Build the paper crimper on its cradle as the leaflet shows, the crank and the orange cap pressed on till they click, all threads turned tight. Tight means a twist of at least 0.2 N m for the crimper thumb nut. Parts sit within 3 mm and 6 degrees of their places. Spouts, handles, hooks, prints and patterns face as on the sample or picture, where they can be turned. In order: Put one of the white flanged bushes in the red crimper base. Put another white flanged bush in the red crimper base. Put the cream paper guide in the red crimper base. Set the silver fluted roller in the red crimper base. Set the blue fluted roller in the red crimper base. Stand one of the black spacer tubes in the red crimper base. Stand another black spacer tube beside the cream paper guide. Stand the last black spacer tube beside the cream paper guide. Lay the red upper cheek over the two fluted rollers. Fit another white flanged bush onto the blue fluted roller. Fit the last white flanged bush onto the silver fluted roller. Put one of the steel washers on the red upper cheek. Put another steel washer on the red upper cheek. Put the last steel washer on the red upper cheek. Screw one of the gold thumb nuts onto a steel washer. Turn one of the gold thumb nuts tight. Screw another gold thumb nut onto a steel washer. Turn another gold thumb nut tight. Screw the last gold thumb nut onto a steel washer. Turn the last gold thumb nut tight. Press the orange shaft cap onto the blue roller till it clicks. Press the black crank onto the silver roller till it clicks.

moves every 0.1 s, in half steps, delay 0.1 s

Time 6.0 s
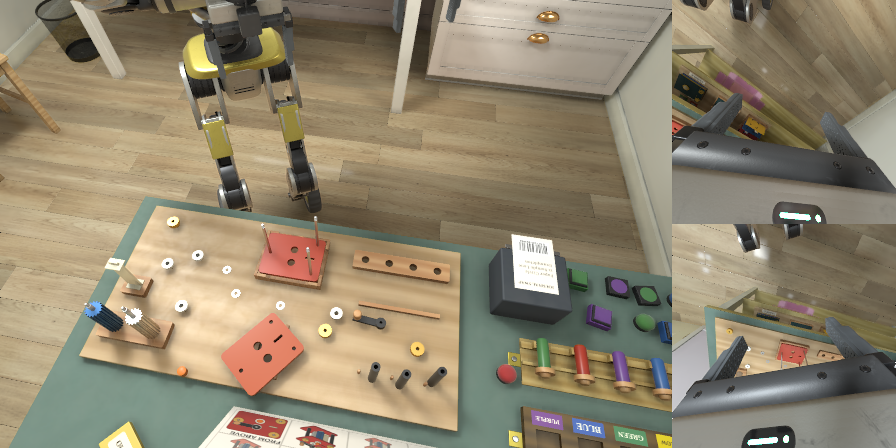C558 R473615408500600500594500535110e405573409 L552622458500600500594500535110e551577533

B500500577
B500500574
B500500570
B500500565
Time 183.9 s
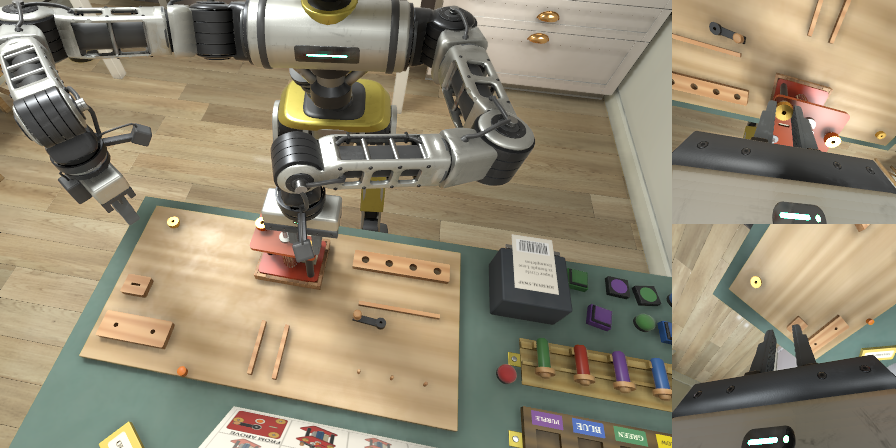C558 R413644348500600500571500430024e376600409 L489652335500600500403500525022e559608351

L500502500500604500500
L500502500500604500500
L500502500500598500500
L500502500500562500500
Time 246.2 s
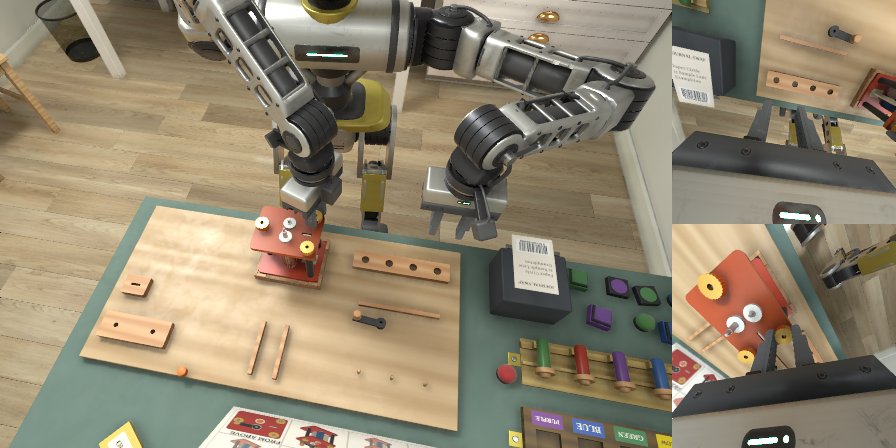C558 R493653351500600500552500586022e452553390 L547644337500600500402500521032e608605373

hold
hold
R502500501500492500500
R502500501500456500500
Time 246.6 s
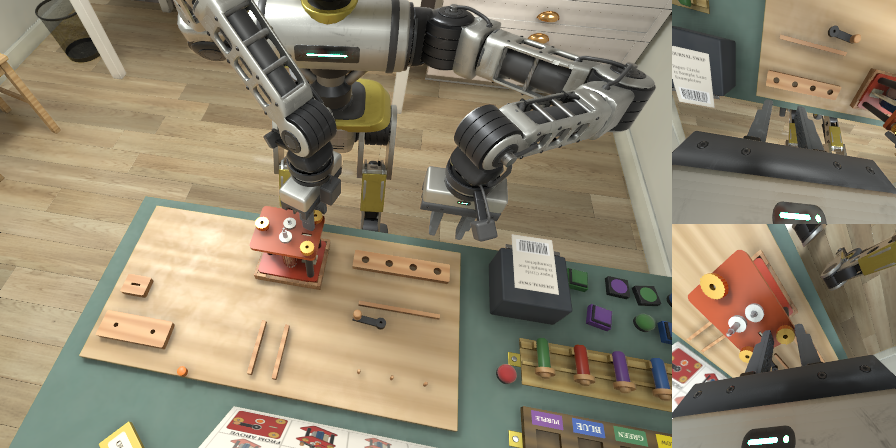C558 R492653351500600499551501586031e452553390 L547644337500600500402500521032e608605373

R501500502501416502500
R498500501501396502500
R500500500502394499500
R500500500502394499500
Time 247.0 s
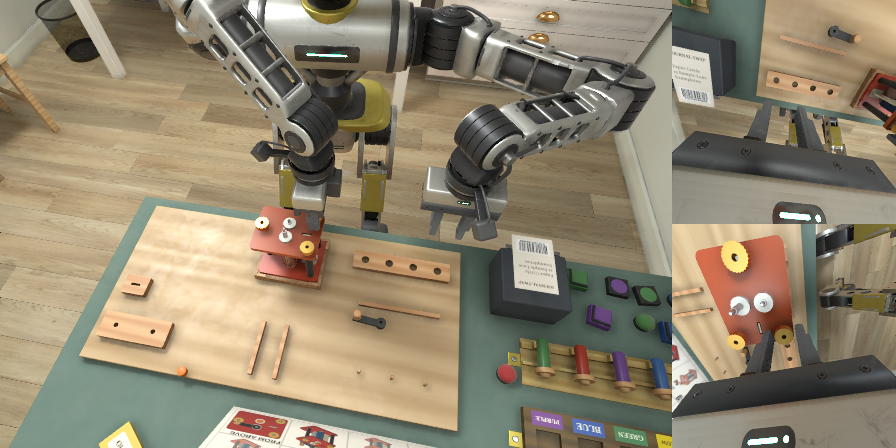C558 R493653351499600500502500600031e446556386 L547644337500600500402500521032e608605373

R500500500500394500500
R500500500500394500500
R500502500501394502500
R500502500501394502500
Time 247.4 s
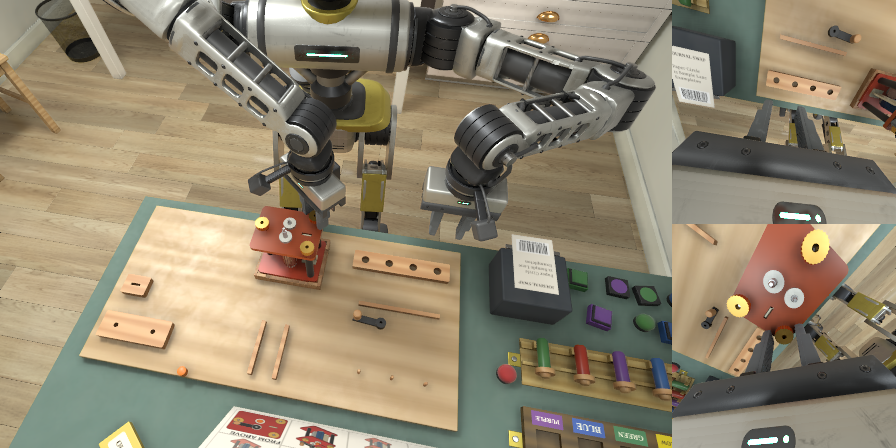C558 R493653351500600500431500572031e438562380 L547644337500600500402500521032e608605373

R500500500500394500500
R500500500500394500500e477526484
R500500500500394500500
R500500500500394500500
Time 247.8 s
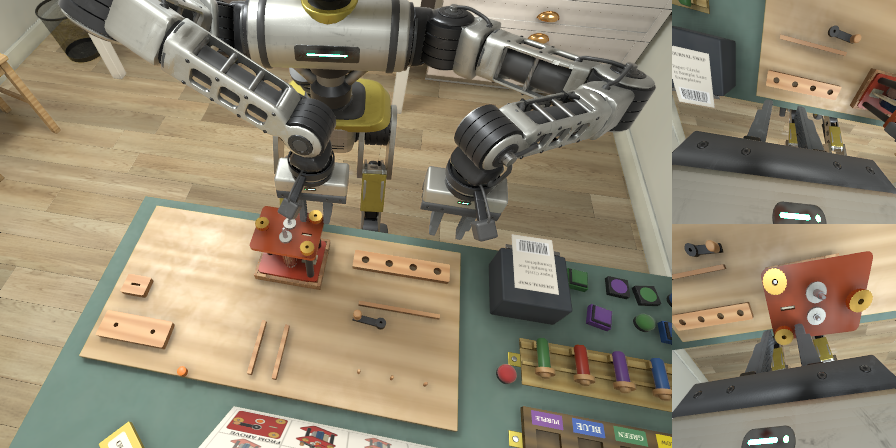C558 R493653351500600500400500503031e432568376 L547644337500600500402500521032e608605373

R498500501500394500500
R500502500501394502500e488526485
R500500500501394502500
R502500499500394500500
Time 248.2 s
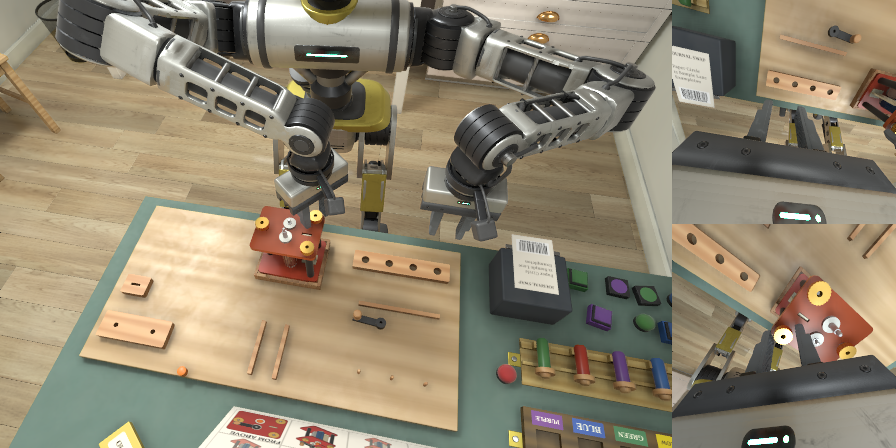C558 R492653351499600499427499431031e428574372 L547644337500600500402500521032e608605373

R500500500502394499500
R500500500501394502500e491522490
R500500500501394502500
R501500502500394500500
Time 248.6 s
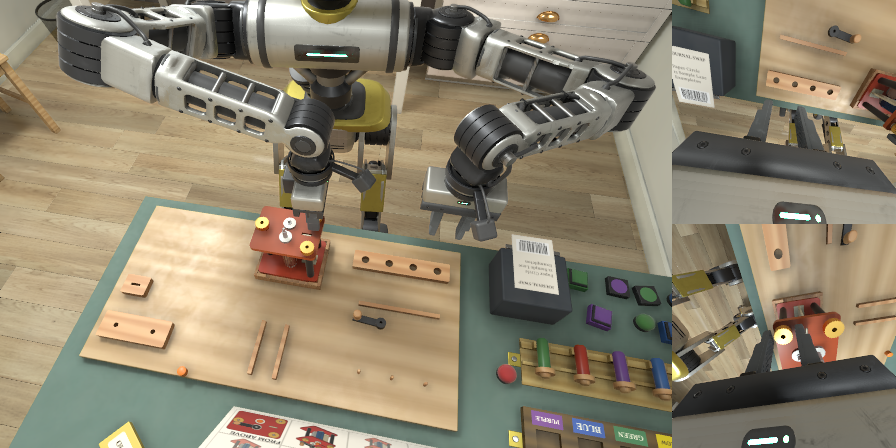C558 R493653351499600499497499400031e426580369 L547644337500600500402500521032e608605373

R500502500502394499500e492522492
R500500500500392500500
R500500500501394502500
R500500500501394502500
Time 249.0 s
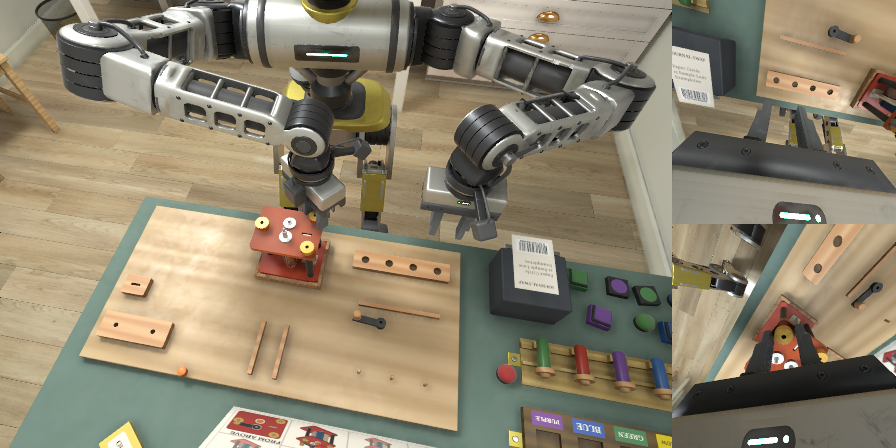C558 R493653351500600499569500427031e424585368 L547644337500600500402500521032e608605373

R500500500500394500500
R500500500502394499500e495518495
R500500500502400499500
R500500500500436500500
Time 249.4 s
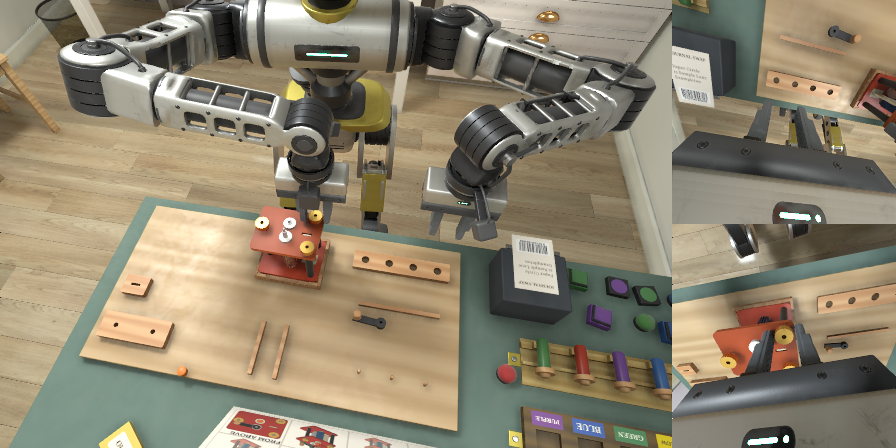C558 R493653351500600500600500497031e423590366 L547644337500600500402500521032e608605373

R500500500
hold
R500502500501500502480
hold
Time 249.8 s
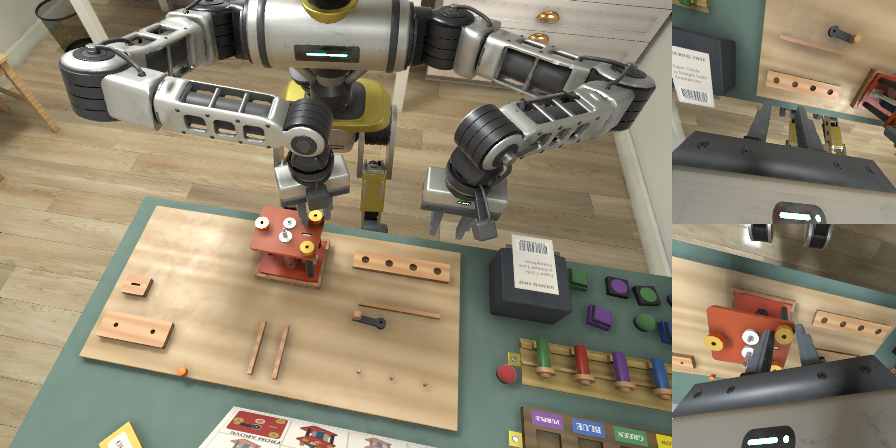C558 R493653351500600500597500525031e423591366 L547644337500600500402500521032e608605373

R500500500500500500500
hold
hold
hold
R500500500500546500500
